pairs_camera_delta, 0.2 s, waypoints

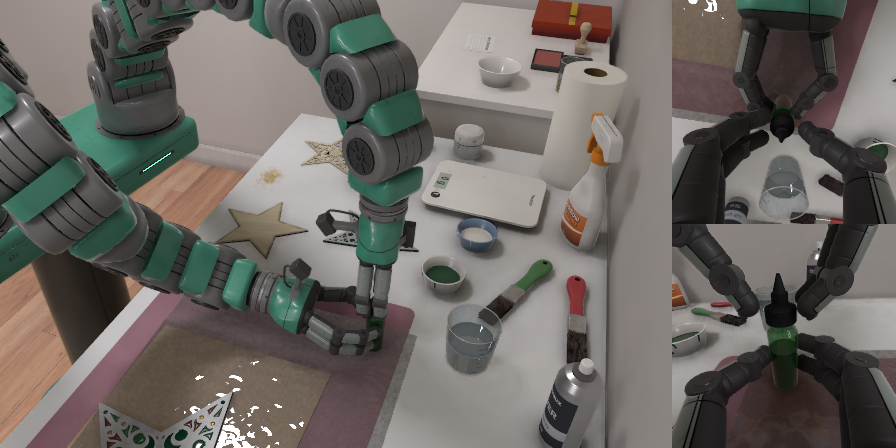R 51 147 858, 95 29 -9, -26 59 -77, 19, tips 0 -19 145, 12 18 146, -12 18 146. L 56 102 825, -1 81 59, 24 -57 78, 27, tips 0 23 145, 12 -21 146, -12 -22 146. Camera 678, 0 -80 -61

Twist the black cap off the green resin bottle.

R: position x=+0 y=+0 z=+0 grip=-14 thumb thumb_x=+0 thumb_y=+22 thumb_z=-11 index index_x=+0 index_y=-19 index_z=-8 middle middle_x=+0 middle_y=-18 middle_z=-7 | L: position x=+1 y=+1 z=+1 rotation rx=-0.6 ry=+22.6 rz=+16.5 grip=+1 thumb thumb_x=+0 thumb_y=+0 thumb_z=+0 index index_x=+0 index_y=-1 index_z=+0 middle middle_x=+0 middle_y=+0 middle_z=+0
